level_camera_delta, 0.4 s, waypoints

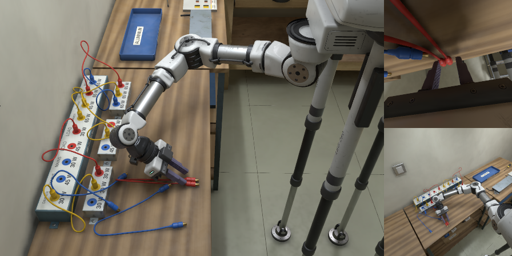R -35 960 803, 73 67 -9, 13 -1 99, 33. Base. Camera 1804, -1 69 73, 100 1 0

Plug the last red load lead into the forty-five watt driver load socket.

R507509499500500500500 B500500500
